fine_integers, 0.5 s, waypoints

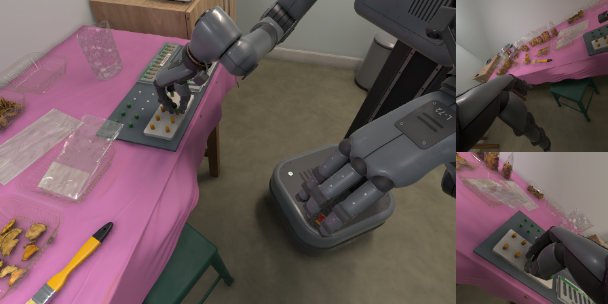R 590 -128 781, 0 0 -100, 81 -59 0, 8, tips 17 34 124, 25 58 125, 6 59 125, -13 40 63. L 449 274 935, 0 0 -100, -100 0 0, 96, tips 17 13 122, 29 -106 123, 6 -107 125, -18 -107 121. Camera 652 367 1206, -24 -58 -78, -93 37 1
59004,-12767,78059,28011,14176,-19,803,1674,3420,12377,2451,5842,12520,560,5904,12486,-1319,4026,6264,44898,27377,93535,22205,-22207,-6,9600,1688,1268,12194,2906,-10602,12347,560,-10694,12458,-1799,-10701,12100

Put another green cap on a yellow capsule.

60651,-13937,79937,28011,14181,-12,1401,1677,3144,12374,2492,6302,12523,560,6162,12485,-1318,4023,6611,44900,27376,93540,22205,-22209,-6,9600,1688,1269,12194,2906,-10602,12347,560,-10694,12458,-1799,-10701,12100
